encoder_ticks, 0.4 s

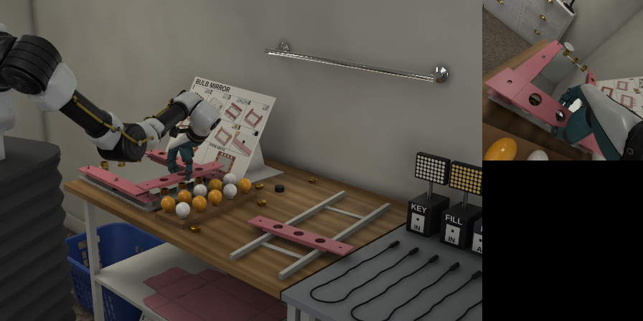R joints 41 8 61 41 -88 -69, 580 -204 77, 0 0 -100, 38 93 0, 43, tips 16 17 124, 25 75 125, 6 75 125, -10 43 56, -22 42 51. Torso joints 399. Base. Camera -1033 -1138 779, 86 39 -34, 41 -91 -1
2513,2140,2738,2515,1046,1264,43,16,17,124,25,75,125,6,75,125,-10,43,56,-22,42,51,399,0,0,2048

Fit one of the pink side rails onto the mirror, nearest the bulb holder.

2520,2135,2706,2511,1065,1250,29,20,60,108,22,53,119,5,53,116,-10,43,56,-21,42,51,399,0,0,2048
